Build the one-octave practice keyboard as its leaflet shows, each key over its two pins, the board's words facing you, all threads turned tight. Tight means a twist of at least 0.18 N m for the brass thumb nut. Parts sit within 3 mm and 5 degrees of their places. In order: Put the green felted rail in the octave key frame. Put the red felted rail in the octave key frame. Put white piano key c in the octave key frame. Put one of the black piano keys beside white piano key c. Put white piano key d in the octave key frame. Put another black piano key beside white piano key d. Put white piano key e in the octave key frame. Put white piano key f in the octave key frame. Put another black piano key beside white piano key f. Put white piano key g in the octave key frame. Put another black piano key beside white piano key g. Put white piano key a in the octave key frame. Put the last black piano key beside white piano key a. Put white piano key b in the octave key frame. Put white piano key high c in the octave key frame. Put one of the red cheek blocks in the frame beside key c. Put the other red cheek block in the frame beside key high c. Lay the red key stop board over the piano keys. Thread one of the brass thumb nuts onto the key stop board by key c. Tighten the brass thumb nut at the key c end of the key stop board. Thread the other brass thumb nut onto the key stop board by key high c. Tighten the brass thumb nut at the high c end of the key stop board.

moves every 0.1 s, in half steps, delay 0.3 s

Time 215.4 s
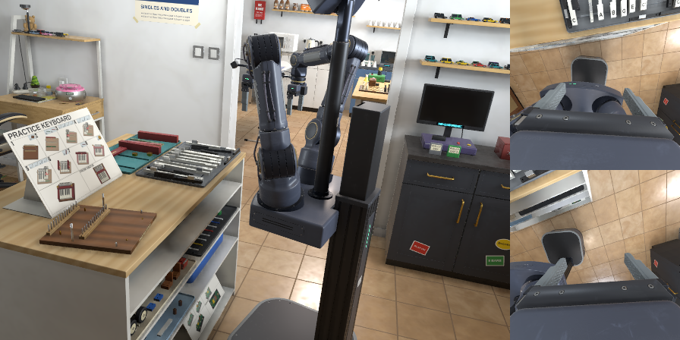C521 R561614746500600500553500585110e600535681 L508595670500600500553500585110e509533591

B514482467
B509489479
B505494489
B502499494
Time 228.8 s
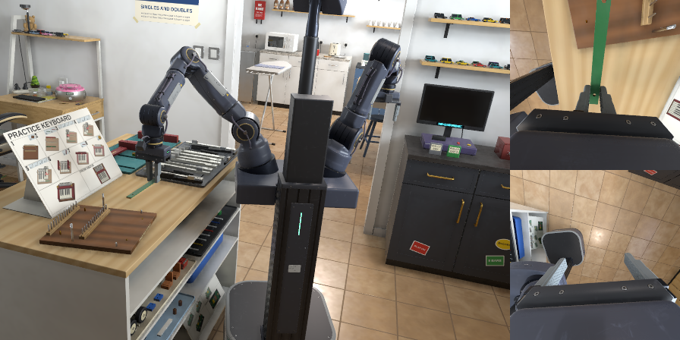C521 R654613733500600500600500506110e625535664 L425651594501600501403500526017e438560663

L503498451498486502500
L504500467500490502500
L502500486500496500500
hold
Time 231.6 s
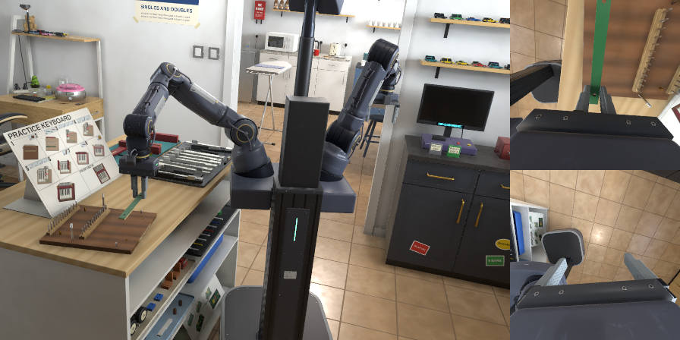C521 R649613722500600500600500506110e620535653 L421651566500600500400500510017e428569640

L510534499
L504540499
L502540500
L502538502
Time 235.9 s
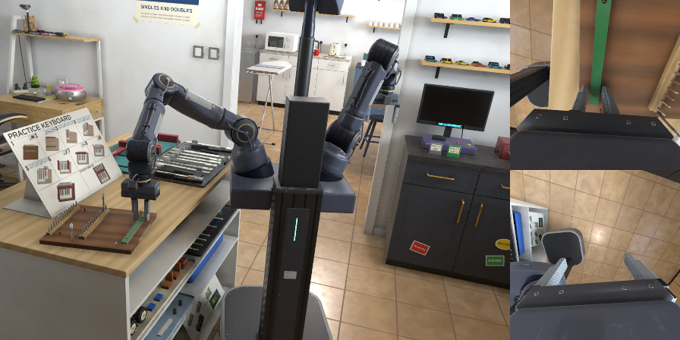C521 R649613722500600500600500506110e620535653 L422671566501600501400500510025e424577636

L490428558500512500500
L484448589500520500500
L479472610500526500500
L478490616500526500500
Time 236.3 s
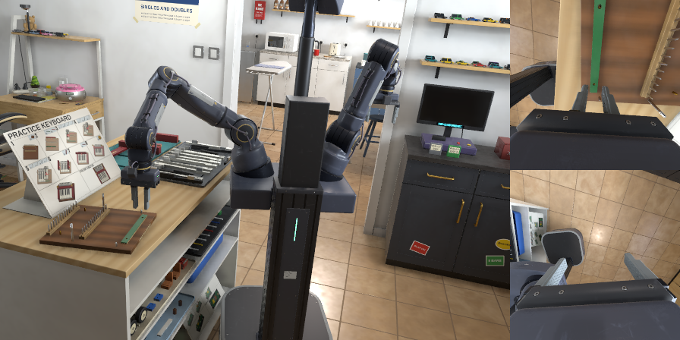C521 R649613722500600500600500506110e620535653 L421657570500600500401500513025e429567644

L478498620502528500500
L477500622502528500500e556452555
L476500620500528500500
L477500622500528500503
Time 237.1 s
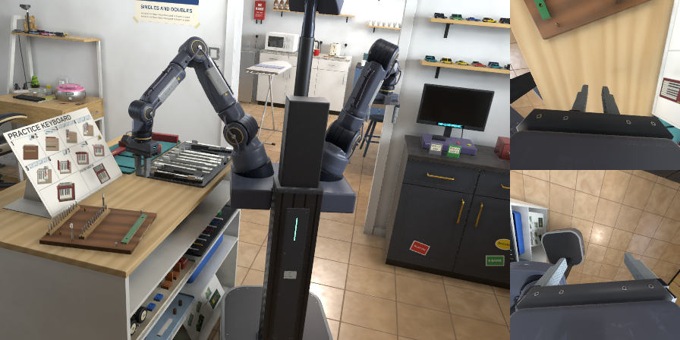C521 R650613722500600500600500506110e620535653 L410652623500600500415500553025e453544666

L476500620500526500500
L477500622500528500500
L477500622500528500500
L476498620502528500500
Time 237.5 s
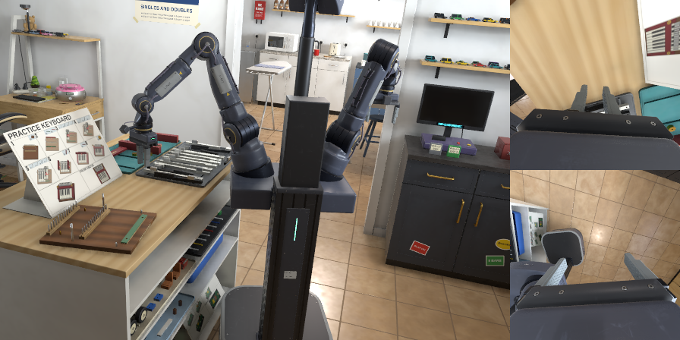C521 R650613722500600500600500506110e620535653 L405652646500600500426500568028e459540668

L478498618502528500500e493516553
L478500618502526500500e492520560
L477500622500528500500
L476498618500528500500
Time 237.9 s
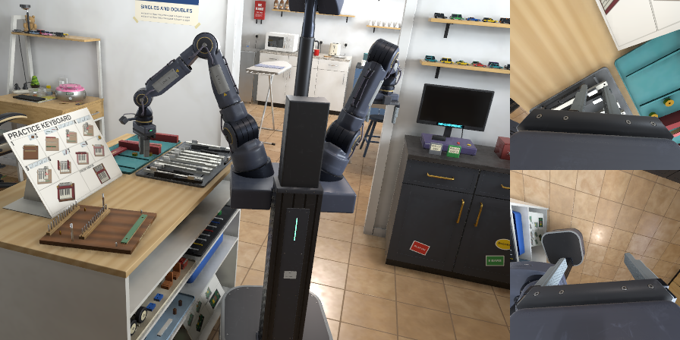C521 R650613722500600500600500506110e620535653 L399652672500600500442501582028e459543677

L476498620500528500500
L478500618502526500500
L479500622502528500500
L476498620502528502503
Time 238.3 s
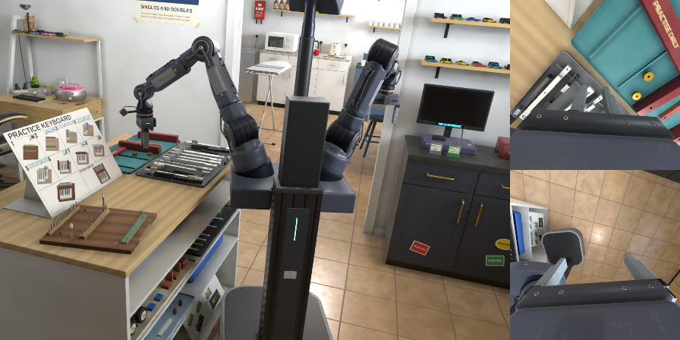C521 R650613723500600500600500506110e620535653 L394652699500600499460501592028e456549690

L476498620500528502500
L476500616500528500500
L478500616502528500500
L477498612502526500500
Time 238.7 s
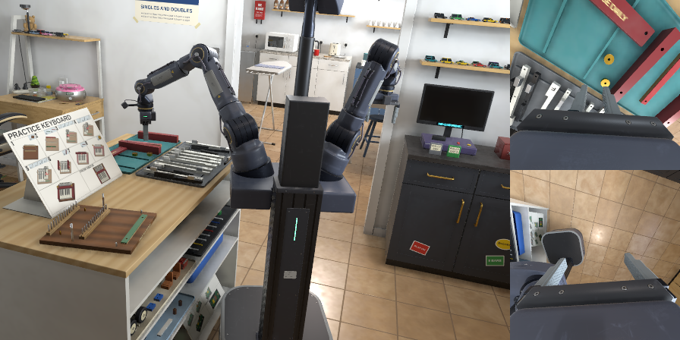C521 R649613723500600500600500506110e620535653 L388652726500600499480501598028e453559702

L479500608502524502500
L481506596500522502500
L486514573500518500500
L489526550502512500500
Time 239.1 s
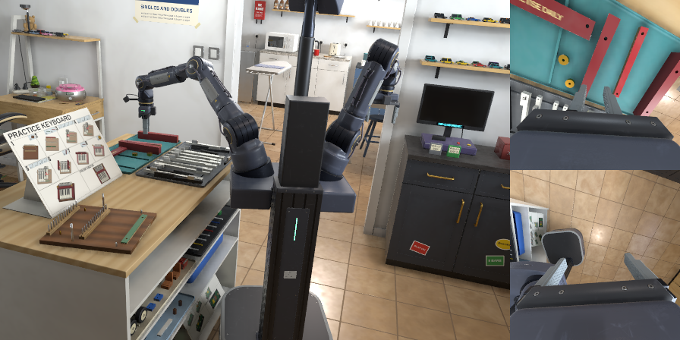C521 R650613723500600500600500506110e620535653 L383652751500600499501501600031e446576712

L493530525502506502500
L499526508
L500518500
L500514498
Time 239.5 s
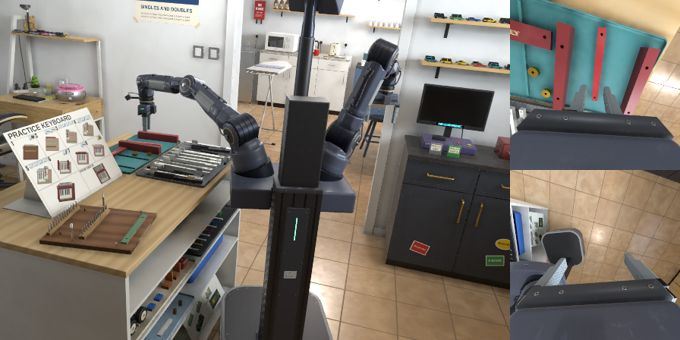C521 R649613723500600500600500506110e620535653 L380656765500600499512501599031e440593716

L500508498
hold
hold
hold
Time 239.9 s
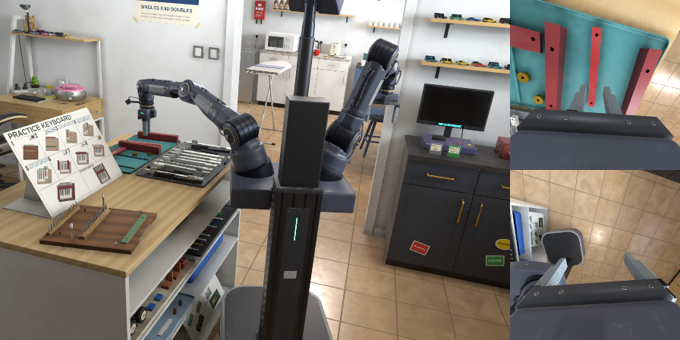C521 R649613723500600500600500506110e620535653 L380661766500600499513501599031e440595717

hold
L502496498
L503496495
hold
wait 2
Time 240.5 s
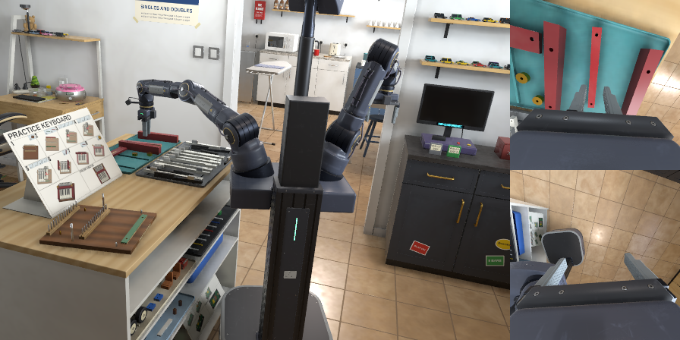C521 R649613723500600500600500506110e620535653 L380661766500600499513501599031e441594717

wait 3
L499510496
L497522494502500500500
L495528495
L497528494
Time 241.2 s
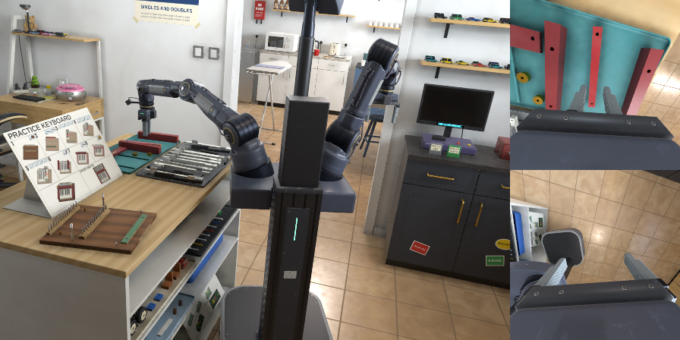C521 R649613723500600500600500506110e620535653 L380661766500600499513501599031e441594717

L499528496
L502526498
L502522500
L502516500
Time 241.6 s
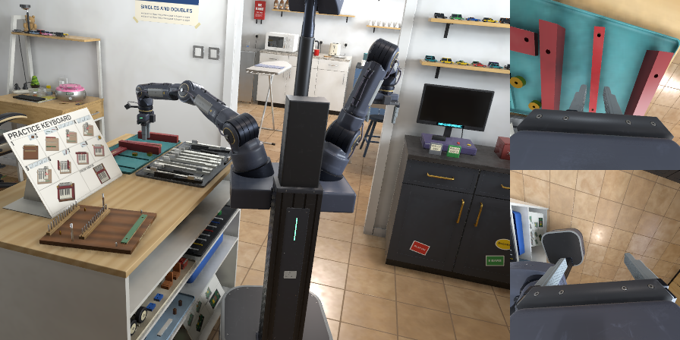C521 R649613723500600500600500506110e620535653 L379668765500600500513500599031e440596717

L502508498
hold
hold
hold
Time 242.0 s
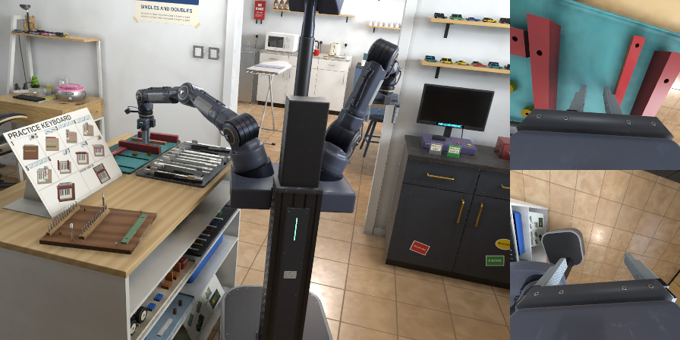C521 R649613723500600500600500506110e620535653 L379672765500600500513500599031e440598717

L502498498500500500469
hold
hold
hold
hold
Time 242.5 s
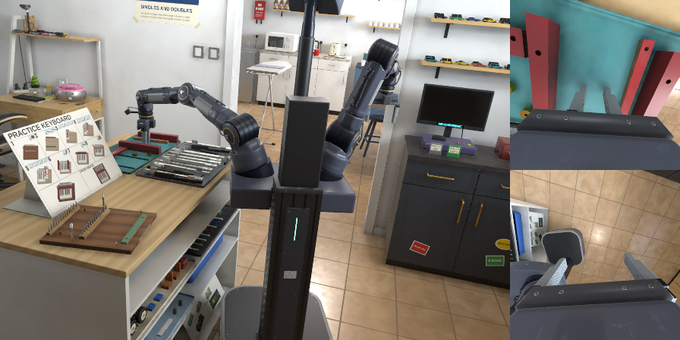C521 R649613723500600500600500506110e620535653 L379672765500600500513500599023e440598717

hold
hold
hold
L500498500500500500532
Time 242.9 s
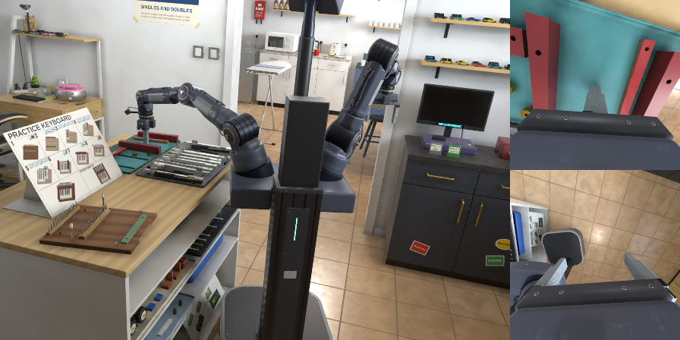C521 R649613723500600500600500506110e620535653 L379672765500600500513500599000e440598717

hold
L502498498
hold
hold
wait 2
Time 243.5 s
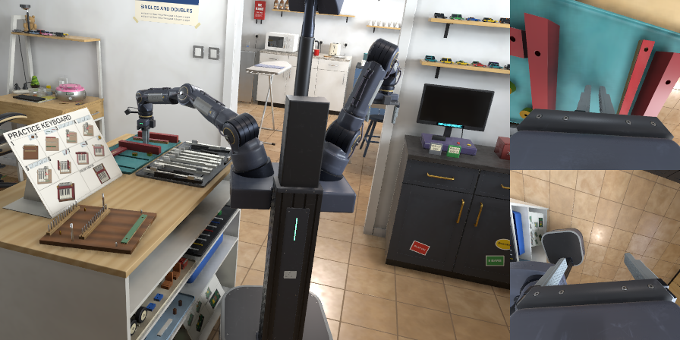C521 R649613723500600500600500506110e620535653 L379672765500600500513500599029e440598717

hold
L502482498
L502468498
L502456500
L500454500
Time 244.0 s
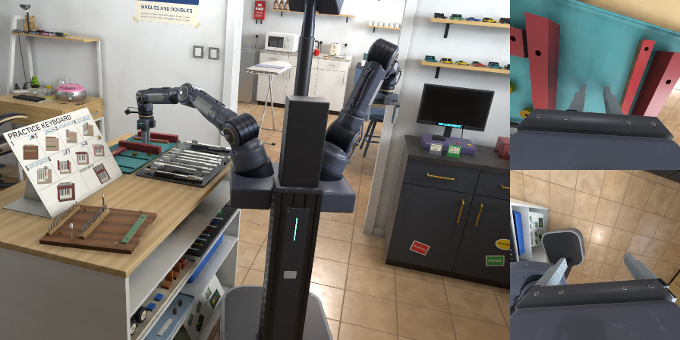C521 R649613723500600500600500506110e620535653 L379670765500600500513500599032e440598717

L502458498
L501472496
L502482498
hold
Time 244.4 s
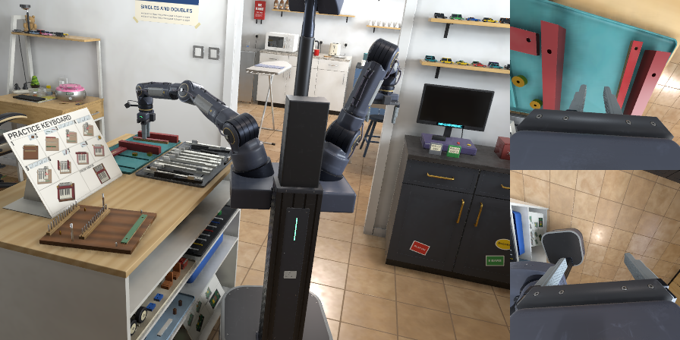C521 R649613723500600500600500506110e620535653 L379663765500600500513500599032e440594716

hold
hold
hold
hold
hold
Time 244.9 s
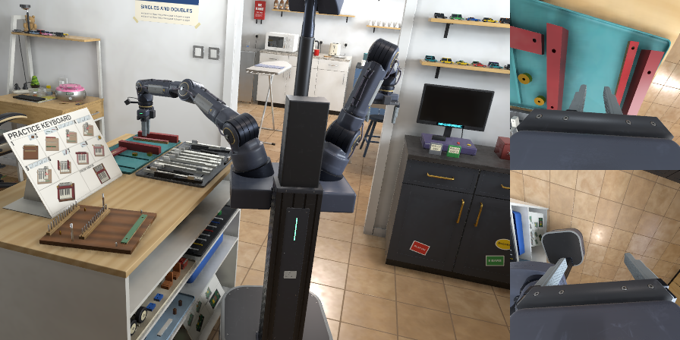C521 R649613723500600500600500506110e620535653 L379661765500600500513500599032e440593716

hold
L502480498
L499464496500500500495
L488456486502502500500
L478462473502506500492
L478476471502506498500
L480490474500504498500
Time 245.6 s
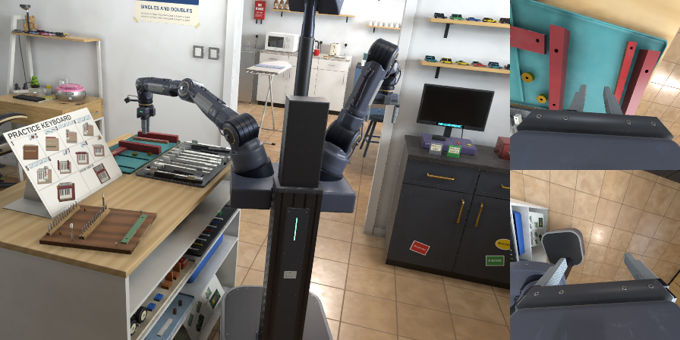C521 R650613723500600500600500506110e620535653 L379656765500600500513500599032e439592715

L490498485
L499498494500502500500
hold
hold
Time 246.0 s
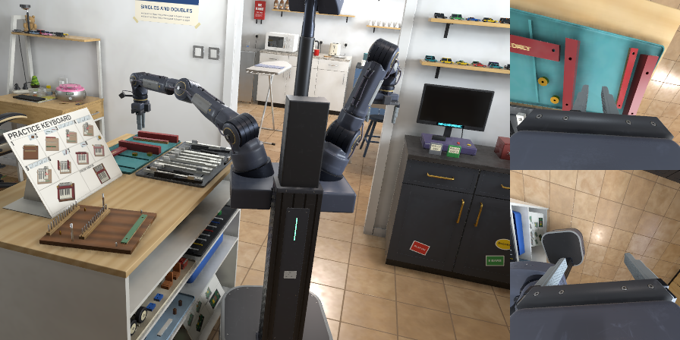C521 R649613723500600500600500506110e620535653 L374652759501600500516499599024e436593712

hold
hold
B504498500
B515494500
B530488500
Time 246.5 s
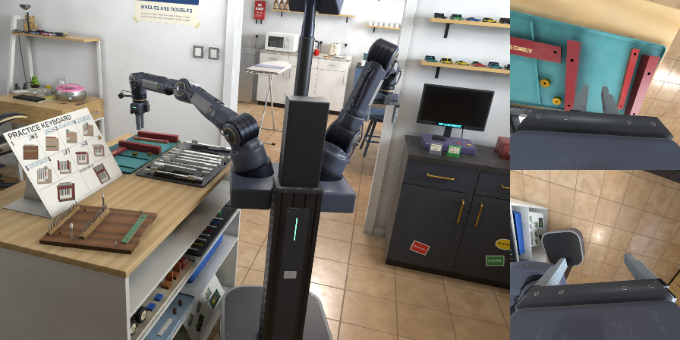C521 R649613723500600500600500506110e620535653 L374652759501600501517499599024e436592712

B540484500
B542483499
B536486499
B524491500
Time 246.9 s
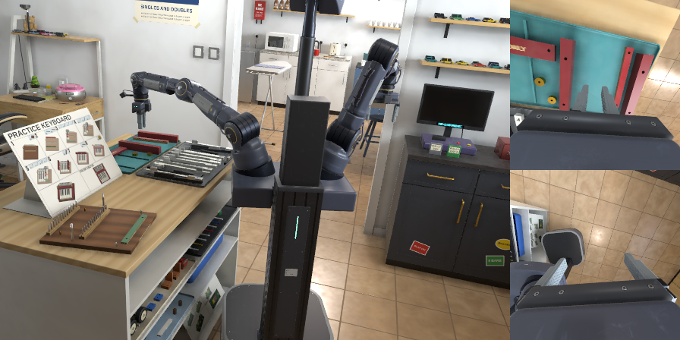C521 R652613731500600500600500506110e624535665 L377652767501600501517499599024e440592723

hold
hold
hold
hold
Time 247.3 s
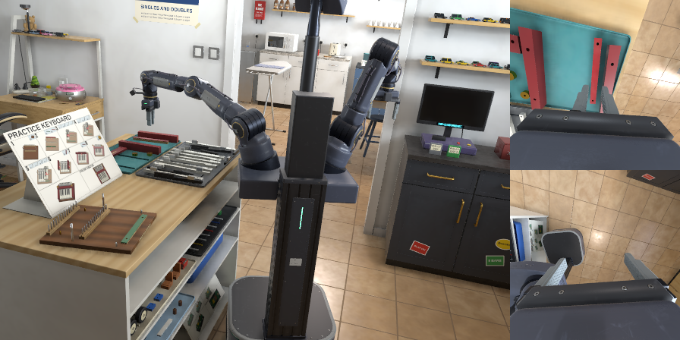C521 R657614746500600499600500506110e627535675 L382652782501600500517500599024e444592734

hold
hold
hold
L495506495
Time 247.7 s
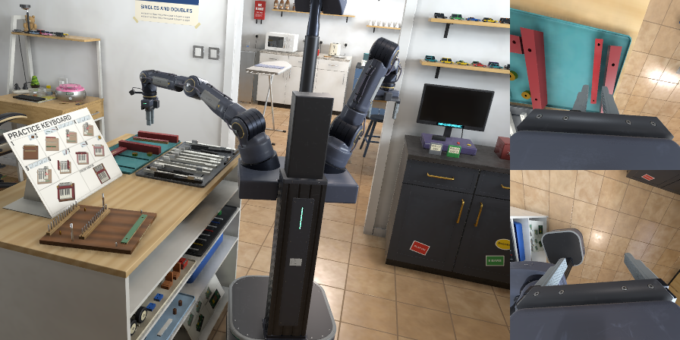C521 R657613745500600500600500506110e627535675 L382652781501600500517499599024e444593734

L491514493500498500500
L491526495
L496530499
L498526500
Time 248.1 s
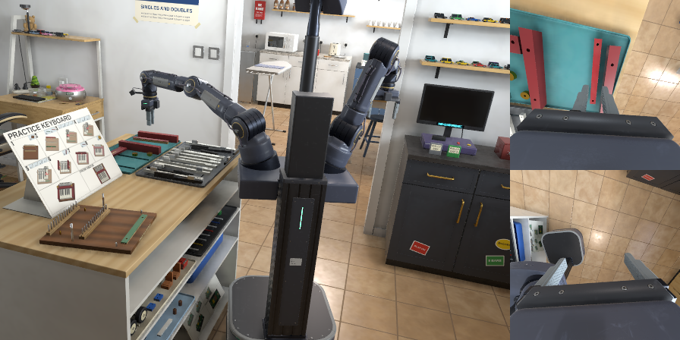C521 R657613745500600500600500506110e627535675 L381653781501600500517499599024e443595734

L500516500
L502512498
L502508498
L500502500
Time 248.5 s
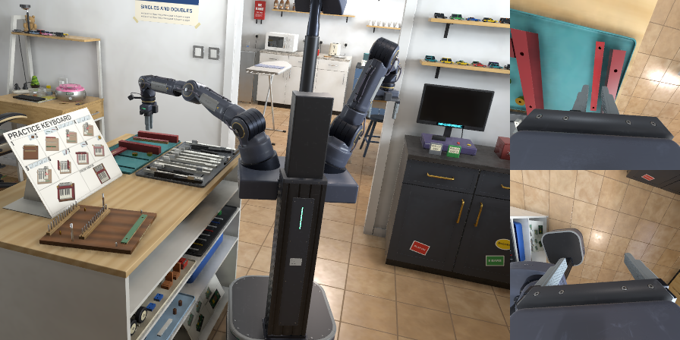C521 R657613745500600500600500506110e627535675 L379659781501600500516500599024e441598734

hold
L502498498
hold
hold
